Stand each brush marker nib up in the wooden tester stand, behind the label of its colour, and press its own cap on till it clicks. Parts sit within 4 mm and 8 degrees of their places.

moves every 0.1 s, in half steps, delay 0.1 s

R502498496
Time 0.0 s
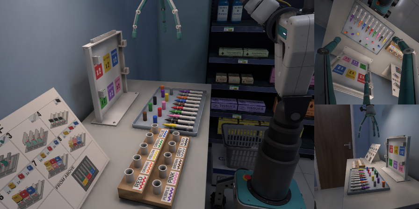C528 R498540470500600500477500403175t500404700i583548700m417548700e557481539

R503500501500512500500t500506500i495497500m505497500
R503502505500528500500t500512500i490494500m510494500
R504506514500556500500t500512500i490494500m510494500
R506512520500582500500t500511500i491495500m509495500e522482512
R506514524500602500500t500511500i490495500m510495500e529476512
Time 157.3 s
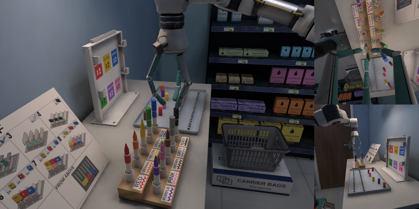C528 R506572396500600500443500582036t500475699i521512699m479512699e562507467

R501516621500494500500m499501500e551520574
R501532626500494500500i501500500
R501536626
R501540626503494501500
R501542626
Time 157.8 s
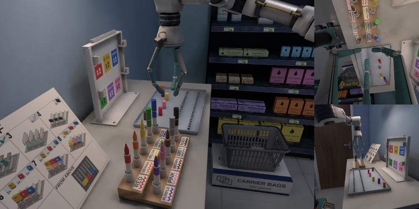C528 R506576420500600499440501580039t500474700i522513699m478513699e572511481

R500540627503494501500
R501540626500494500500
R501540626e555532550
R501540626500496500500e554530546
R500538627500496500500e550526539
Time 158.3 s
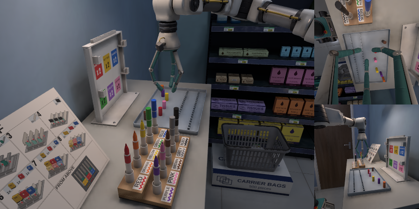C528 R506585447500600499437501578039t500474700i522513699m478513699e583519493

R500536627501494502500
R501538626503494501500
R502540628503494501500
R500540627
R500542624500496500500
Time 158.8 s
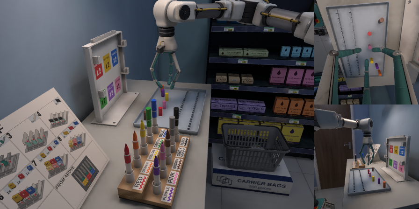C528 R505593473500600500434500575039t500474700i522513699m478513699e592524500

R501548607501496502500e522524515
R503556584503496501500e514524510
R502554551e506522506
R502546525e501518502
R500530507
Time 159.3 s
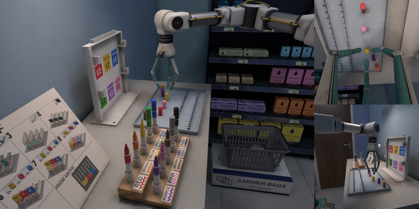C528 R505604491500600500432500574039t500474700i522513699m478513699e597529503

R502514499500500500500
hold
hold
hold
R502518496t500503500i498499500m502498500
R501538497t500509500i493496500m507496500
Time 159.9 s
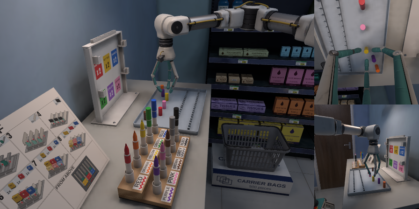C528 R505607492500600500432500574039t500474700i522513699m478513699e597530503

R502542499t500512500i490494500m510494500
R502532499t500502499i498499499m502499499
Rt500509497i489494496m511493496
Rt500502500i497498500m503498500
Rt500507499i492496499m508496499
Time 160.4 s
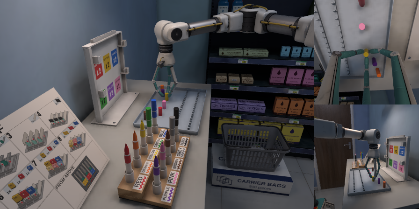C528 R505613492500600500432500574020t500484698i514508698m486508698e596533503

Rt500512496i485491494m515492494
Rt500520492i476486488m524486488
Rt500518493i478487489m522487489
R501486497t500518493m521486490
R501468497i478486490
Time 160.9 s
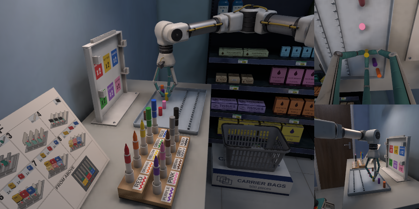C528 R505613492500600500432500574011t500488698i510506698m490506698e597533504

R499444484
R496424464m522486489
R489416436e480466487
R482418407e467462479
R479428384
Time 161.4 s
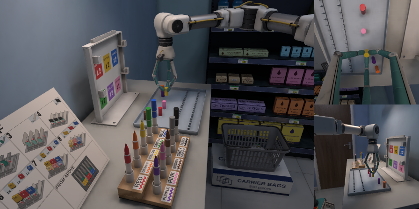C528 R504603488500600500432500574010t500488698i510506698m490506698e596529503

R477432374
R478434371
R478436371
R478436371e443466454
R479436370
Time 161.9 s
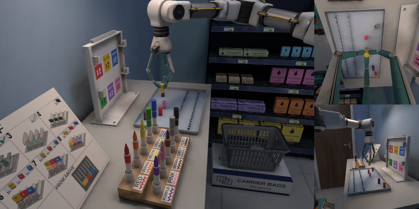C528 R499590464500600500432500574010t500488698i510506698m490506698e586523496

R478436371i479485489m521485489
R478436371
R478436371
R478436371e440462427
R478436371e445458424
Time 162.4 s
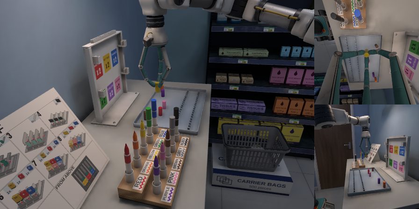C528 R495578439500600500432500574010t500488698i510506698m490506698e573515484

R478436371
R478436371
R478436371
R479438370
R478438368
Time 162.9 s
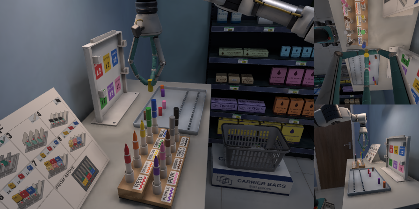C528 R490565413500600500432500574010t500488698i510506697m490506698e562507467

R479460373e459478398
R479498380e462492405
R485538404
R491568439
R496572469
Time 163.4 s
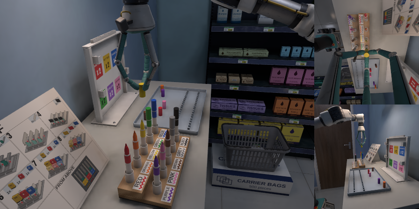C528 R485560389501600500432500574010t500488698i510506697m490506698e554503447

R501560490
R501538497
hold
hold
hold
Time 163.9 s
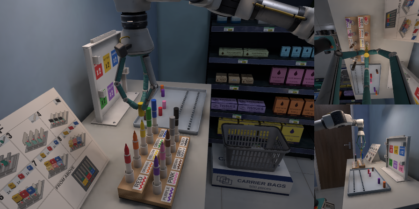C528 R485571385500600500432500574010t500488698i510506697m490506698e552509447

hold
R502504496
R501512497
R502528499
R502540499
R502546499
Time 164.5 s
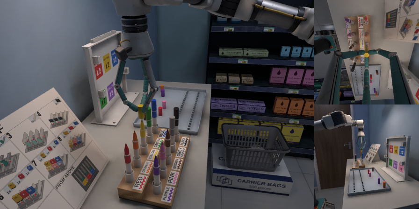C528 R484573385500600500432500574010t500488698i510506697m490506698e552510448

R503546498
R502542496e498516504
R503534498i479485489m520484489e498514504
R503522498
hold
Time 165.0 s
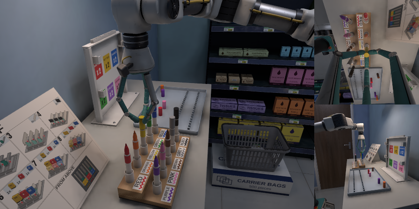C528 R485582385500600500432500574010t500488698i510506697m490506697e551514449

R502510499
Rt500518493i480486490m520486490
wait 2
R501506497t500509497i490493496m510493496
R501502497t500500501i500500501m500500501
R501496497t500499500i501501500m499500500
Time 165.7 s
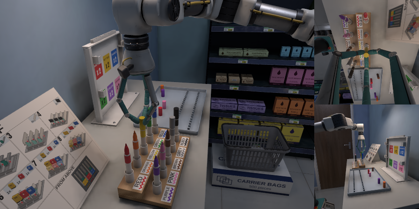C528 R484583385500600500432500574011t500486698i510505697m490505697e551514449

R503486498t500499500i501501500m499501500
R503466498t500498499i501501499m499501499
R503444498t500498500i502501500m498501500
R502416499501498502500t500491501i508505501m492505501
R502402503i509505502m491506502
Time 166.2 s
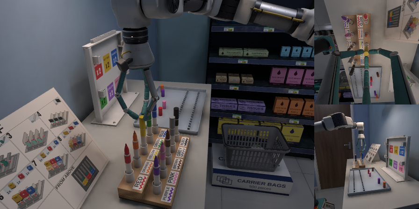C528 R484578385500600500432500574018t500483698i513507697m487507697e551512449

R501422538500496500500t500493501i508505502e516466513
R499456579m496503501e524486547
R497500616500496500500e527510573
R497530634t500499500e529526584
R497546638e534534588
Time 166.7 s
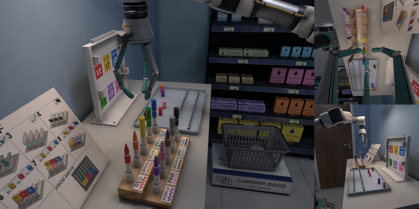C528 R484567398500600500431500572038t500475699i522513699m478513699e555507453

R499550637500498500500e536536584
R499552637502496499500i501500500e536540577
R497554638e537540571
R496556636e534540563
R498562633500498500500e534538559
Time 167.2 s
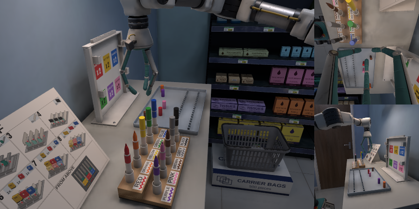C528 R483578426500600500429500570039t500474699i523513699m478513699e562514471

R499578618
R499598597500496500500
R500608565
R501604538
R502584513
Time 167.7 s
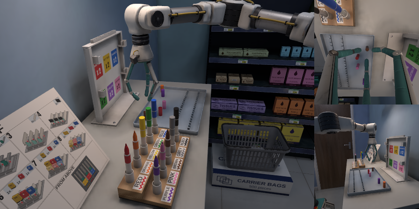C528 R482596447501600499428501569039t500474699i523513699m478513699e568523481

R502560503
R502536499
hold
hold
hold
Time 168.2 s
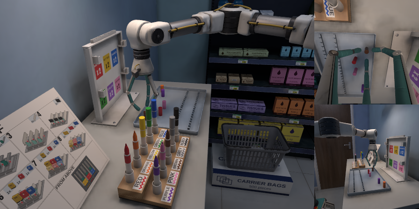C528 R482607449500600499428501569039t500474699i523513699m478513699e568530482

hold
R501520497t500505500i495498500m504497500e498506497
R501538497t500510500i490495500m509495500
R502542499t500511500i490494500m510494500
R502532499t500503499i496498499m504498499
Rt500510497i488493495m512493495
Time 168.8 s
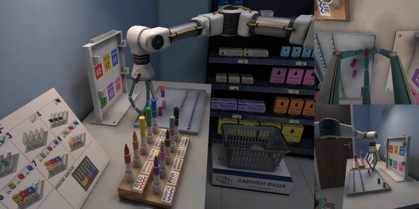C528 R482612449500600500428501569018t500484699i513508699m487508699e568531482

Rt500499500i499500500m501500500
Rt500507499i491495498m509495498
R501498497t500514495i482489493m518489493
Rt500520492i475485488m525485488
hold
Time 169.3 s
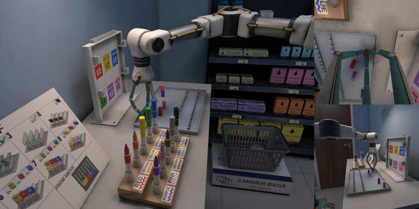C528 R482614449500600500428500569011t500487698i510506698m490506698e568532482

hold
R502478496
R502456496
R502422496
R504396495
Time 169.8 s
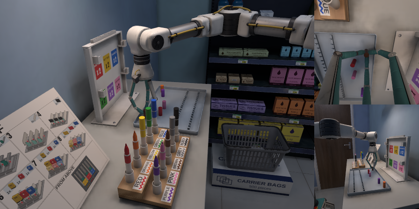C528 R482610449500600500428500569010t500488698i509506698m491506698e568531482

R506378487e500444493
R510370475
R514370452
R520378432
R527394413
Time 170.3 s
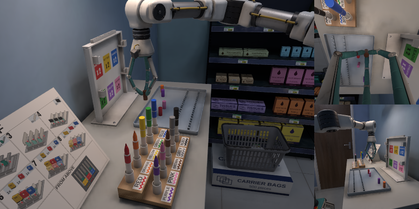C528 R483586444500600499428500569010t500488698i509506698m491506698e569521481

R532412395e486454468
R536430383t500518494i477485488m523484488e483456463
R538442375
R540452371
R539456369
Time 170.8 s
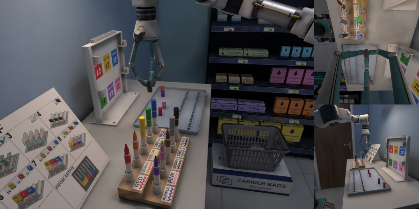C528 R490571423500600500428500569010t500487698i509506698m490506698e566511475

R539456369
R540458368
R540460368e475464437
R541470370
R537500378
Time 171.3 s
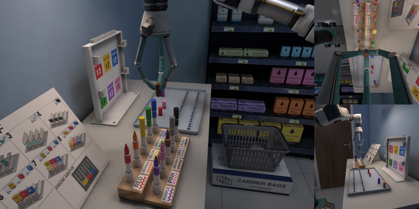C528 R497562397500600500428500569010t500487698i509506698m490506698e561505464

R532538393
R521568426
R513580458
R508570483
R504550495
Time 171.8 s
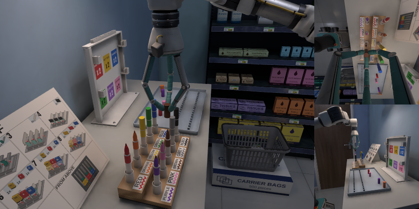C528 R502572380500600500428500569010t500487698i509506698m490506698e556505454

R503528498i478484489
hold
hold
hold
hold
R501504497
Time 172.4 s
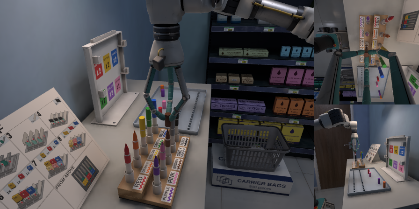C528 R502577380500600500428500569010t500487698i509505698m491506698e555509455

R502510496
R502526496
R502538496t500519493i477485489m522484489
R501546497e495522503
R501546497e497516502
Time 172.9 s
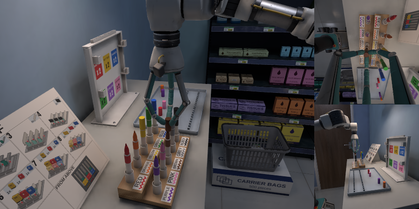C528 R503581380500600500428501569010t500487698i509505698m490505698e555511456

R501542497e496516501
R503534498e496516501
R503524498e498514504
Re499514506
hold
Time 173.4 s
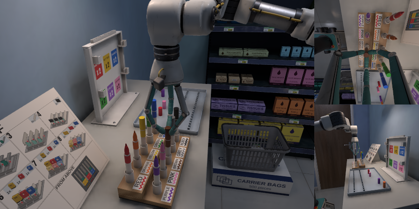C528 R502588380500600499428500569010t500487698i509505698m490505698e554513456

hold
hold
R501504497t500514495i483489492m517488492
R501502497t500505499i494496498m506496498
R501494497t500499500i501500500m499500500
R502484499t500499500i501501500m499501500
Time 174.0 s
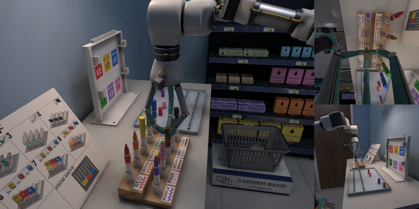C528 R502588380500600499428500569011t500486698i510505698m490505698e554514456

R502466499t500498500i501501500m499501500
R502444499t500498500i501501500m498501500
R502416496t500494500i506503500m494503500
R503396501t500491501i510506501m491505501e512450492
R502380513i509505501m492505501e517444496
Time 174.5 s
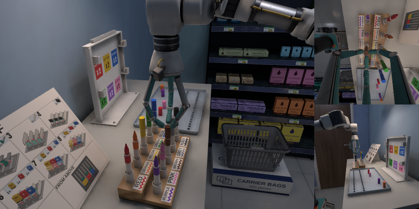C528 R502581380500600500428500569019t500482698i513507698m487508698e555511456

R501380535i506503501m495503501e524444508
R501414571
R501462604500502500500t500499500i501501500m498501500
R499506630m499501500
R498528640
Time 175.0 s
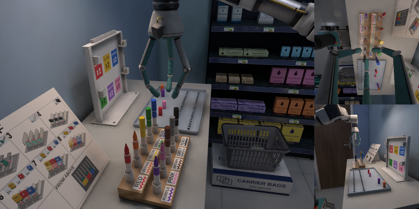C528 R502562389500600499428500569038t500475699i522513699m478512699e560502460

R500538641e548534591
R498542640
R498542640
R501542640
R501542640503502501500
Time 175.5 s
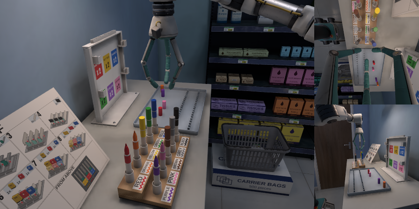C528 R501569418500600499428501570039t500474699i522513699m478513699e570509479

R500542641e556534564
R498542640
R498542640
R498542640
R500540641
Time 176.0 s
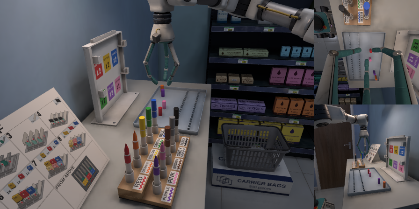C528 R501578447500600500429500570039t500474699i522513699m478513699e581516491

R500542641e542528535
R501540640502502499500
R498540640
R500542639
R500542641
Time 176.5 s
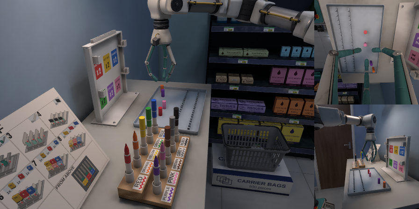C528 R500586476500600500429501571039t500474699i522513699m478513699e589522498

R500542641e514522510
R500540641
R499542637501502502500
R500548617
R502556590
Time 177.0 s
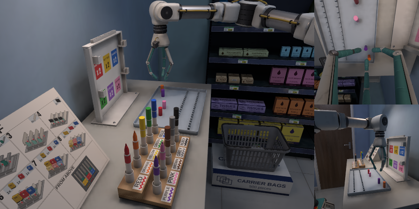C528 R499596505500600499430501571039t500474699i522513699m478513699e592526501

R502554554
R502546525
R502530506
hold
hold
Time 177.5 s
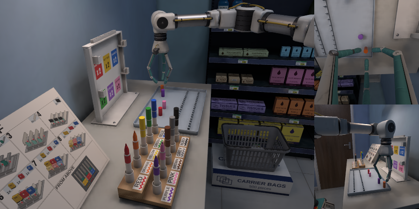C528 R499606517500600499430501571039t500474699i522513699m478513699e591531500

hold
hold
R502518496t500505500i496497500m504498500
R505536497t500511500i491495500m509495500e494514499
R505542497t500512500i490494500m509494500e492514498
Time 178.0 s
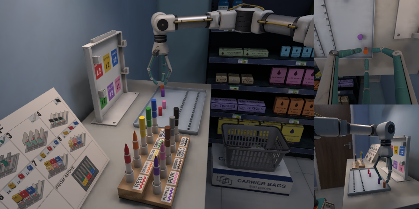C528 R499608517500600500430500571034t500477699i520512699m480512699e591532500

R503530498t500503499i497498499m503498499
Rt500509497i488493496m512493496
Rt500501500i498499500m502499500
Rt500507499i492496498m508496498
Rt500514495i483490493m516490493
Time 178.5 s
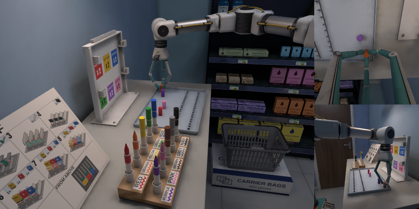C528 R500613517500600500430500571013t500486699i511506699m488507698e591533501

Rt500521491i476486488m524486488
Rt500518492i478487489m523486489
R502488496t500517493i478486489
R502468496t500517493i478485489m523485489
R499444484
R496426462
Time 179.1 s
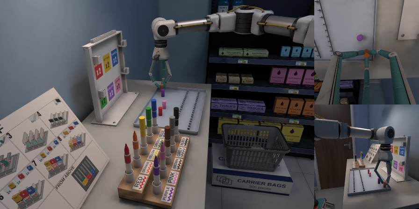C528 R500612517500600500430500571010t500488697i509507698m490507698e591533501

R493422431
R489428400
R486438377e482476488
R484446367e477476484
R484448362e472476480
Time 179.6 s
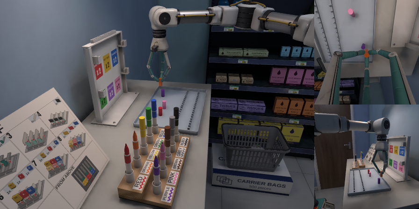C528 R498599504500600500430500572010t500488697i509506698m490507698e591528500

R484450362e467478476
R487450363e462476472
R487448363e460476469
R485448364e454476463
R484450362e451476458
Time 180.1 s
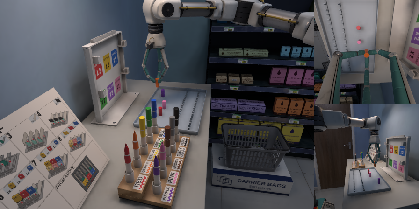C528 R494589476500600500430500572010t500488697i509506698m490507698e585522495

R484450362e448476453
R484448362e447474449
R485450361t500518494i478484489m522484489e447472444
R485450364e446472440
R485450364e447468434
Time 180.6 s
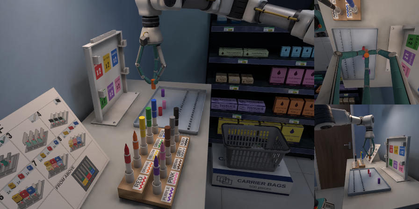C528 R491579449500600500430500571010t500488698i509506698m490507698e575517486

R485448364
R485450364
R484450362
R484450362
R484450362e453468406
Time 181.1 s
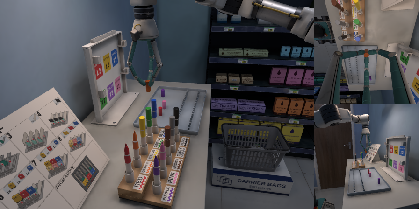C528 R487570422500600500430500572010t500488698i509506698m490506698e564510471

R485450364
R485450364
R487452363
R484454362
R487474367e469488387
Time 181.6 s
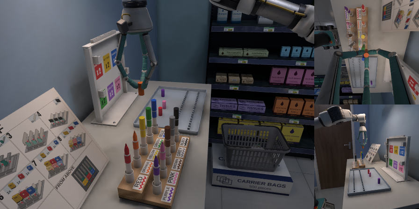C528 R484560395500600500430500571010t500488698i509506698m490506698e555504451

R488512376e471502397
R491550403
R494576439
R496574472
R501560490
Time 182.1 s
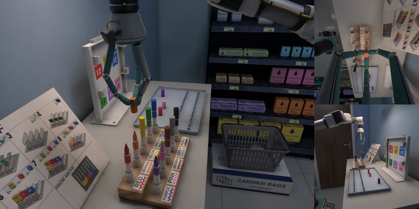C528 R481563372500600500430500572010t500488698i509506698m490506698e549505432

R502538496
hold
hold
hold
hold
